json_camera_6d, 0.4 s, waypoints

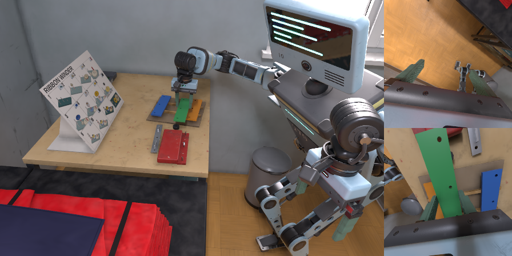R -37 -107 1264, -5 83 55, -99 -11 9, 49. L 259 168 565, -4 83 56, -29 -54 79, 110. Base. Camera 698, 4 -83 -56
{"right": {"position": [-0.037, -0.107, 1.264], "rotation": [-0.136, 0.545, -0.828, -0.990, -0.114, 0.088], "gripper": 0.049}, "left": {"position": [0.259, 0.168, 0.565], "rotation": [-0.956, 0.126, -0.265, -0.290, -0.543, 0.788], "gripper": 0.110}, "base": [0.000, 0.000, 0.000]}

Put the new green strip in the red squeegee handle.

{"right": {"position": [0.006, -0.016, 1.132], "rotation": [-0.074, 0.548, -0.833, -0.996, -0.076, 0.038], "gripper": 0.039}, "left": {"position": [0.259, 0.168, 0.565], "rotation": [-0.956, 0.126, -0.265, -0.290, -0.543, 0.788], "gripper": 0.110}, "base": [0.000, 0.000, 0.000]}
